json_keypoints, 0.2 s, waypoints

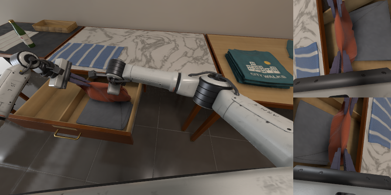R 590 132 180, 51 25 -83, 86 -20 47, 10. L 625 285 184, 36 -41 -84, -86 19 -47, 7. Base. Head -5 52. Camera 145 -7 635, 61 -5 -79, -9 -100 0
{"right": {"points": [529.3, 101.5, 278.8, 576.9, 134.7, 172.7, 603.0, 128.7, 186.8]}, "left": {"points": [581.8, 334.8, 284.4, 613.7, 288.1, 177.7, 637.1, 282.8, 190.5]}, "base": [0.0, 0.0, 0.000], "head": [-0.089, 0.906]}

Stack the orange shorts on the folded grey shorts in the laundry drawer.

{"right": {"points": [523.6, 102.5, 274.3, 572.0, 135.7, 168.9, 594.3, 130.8, 180.7]}, "left": {"points": [574.9, 337.4, 278.8, 606.7, 290.6, 172.3, 628.6, 285.7, 184.0]}, "base": [-0.2, 0.0, 0.000], "head": [-0.090, 0.906]}
